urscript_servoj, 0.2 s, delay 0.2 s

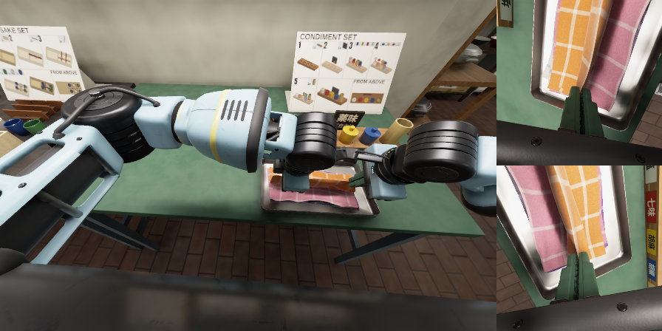R joints 112 63 -84 132 67 -85 -19, 460 -262 81, 35 -1 -94, 94 -3 35, 2. L joints 119 1 -92 99 69 -90 6, 465 -81 80, 34 -1 -94, -94 2 -34, 2. Torso joints 362. Base. Head 4 52. Camera 205 5 456, 61 4 -79, 7 -100 0
servoj([1.9554, 1.1016, -1.4676, 2.3031, 1.1722, -1.4751, -0.3328]) # right
rq_move(250) # right
servoj([2.0790, 0.0209, -1.6012, 1.7210, 1.2058, -1.5792, 0.1068]) # left
rq_move(250) # left
set_torso([0.362])
set_base([0.000, 0.000, 0.0000])
set_head([0.0693, 0.9089])

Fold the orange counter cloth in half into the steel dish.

servoj([2.0127, 1.0207, -1.4310, 2.1367, 1.3345, -1.5506, -0.4383]) # right
rq_move(248) # right
servoj([2.1050, 0.0138, -1.5451, 1.5688, 1.3298, -1.5852, -0.0474]) # left
rq_move(248) # left
set_torso([0.364])
